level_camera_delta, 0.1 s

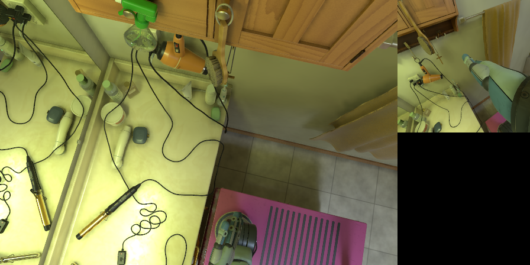R 10 717 -86, -46 55 70, 85 4 53, 24, tips 51 84 64, 23 117 85, 4 124 91, -15 121 83, -33 101 75. Camera 2150, -1 98 20, 100 1 0

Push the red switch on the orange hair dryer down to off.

R500500500500500500476t489488512i502482513m501419493r504434508l506460509
